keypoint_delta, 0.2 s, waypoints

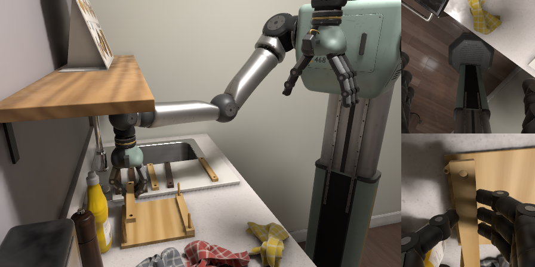R -220 456 777, 0 100 -1, 97 0 23, 18, tips 0 -19 144, 23 16 146, 0 16 146, -23 16 146. L 266 138 656, 0 100 0, -70 0 71, 126, tips 0 76 145, 23 -74 147, 0 -74 147, -23 -74 147. Base. Camera 1465, 0 33 94, 100 1 0

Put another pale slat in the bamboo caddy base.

R493500499515501504486501497t500526487i500486495m500486495r500486495 L500500500500500500500500500 B500500500
